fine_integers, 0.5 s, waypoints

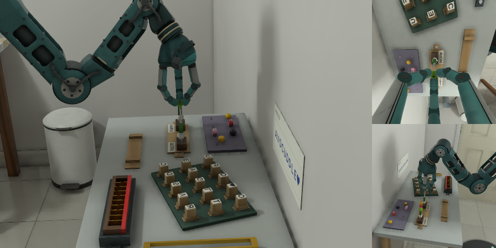R 516 77 139, 3 0 -100, -89 45 -2, 12, tips 0 -14 153, 12 7 152, -13 7 153. Base. Camera 595 -1143 601, -5 92 -40, 100 4 -3
51591,7737,13865,-16367,26544,-211,1191,0,-1412,15274,1201,694,15223,-1279,739,15311,0,0,0

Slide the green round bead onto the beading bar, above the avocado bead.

51590,7740,11305,-16368,26540,-206,0,0,-844,15007,688,386,14982,-609,227,14899,-5,0,2
